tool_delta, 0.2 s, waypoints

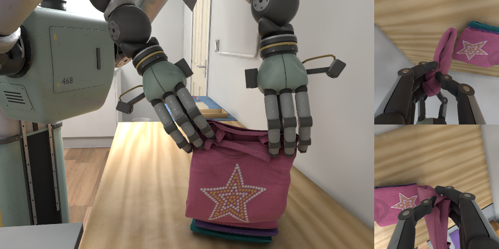R 170 156 454, 12 96 -26, -18 -23 -96, 4, tips 0 -5 142, 23 6 144, 0 17 148, -23 12 146. L 22 157 482, 54 79 -29, 17 24 96, 4, tips 0 5 142, 23 -6 144, 0 -17 148, -23 -7 145. Base. Camera 398, 1 27 96, 100 -3 0

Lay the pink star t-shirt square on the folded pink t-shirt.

R500500500499500500496t500507497i500500500m500488496r500494498 L500500499500500500496t500492496i500501500m500512495r500502499 B500500500
